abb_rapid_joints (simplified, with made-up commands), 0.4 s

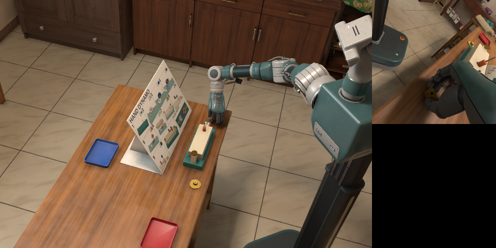R joints -34 52 30 60 99 -86 -124, 173 -562 17, 0 -1 -100, 34 94 0, 19, tips 15 30 124, 24 64 126, 6 64 125, -10 40 65, -21 39 59. Torso joints 807. Base. Camera 983 747 1481, -31 -64 -70, -92 39 6
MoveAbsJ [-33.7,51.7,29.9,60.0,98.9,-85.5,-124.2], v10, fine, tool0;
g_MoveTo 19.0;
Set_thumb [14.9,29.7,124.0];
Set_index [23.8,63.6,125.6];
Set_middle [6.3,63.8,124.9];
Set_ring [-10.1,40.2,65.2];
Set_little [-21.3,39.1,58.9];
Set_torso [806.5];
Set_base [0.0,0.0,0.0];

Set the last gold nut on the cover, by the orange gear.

MoveAbsJ [-35.4,51.9,31.5,62.1,99.3,-85.8,-122.9], v30, fine, tool0;
g_MoveTo 3.1;
Set_thumb [15.7,38.8,121.7];
Set_index [22.7,57.5,124.3];
Set_middle [6.1,60.4,123.4];
Set_ring [-10.0,40.2,60.9];
Set_little [-20.0,38.9,54.7];
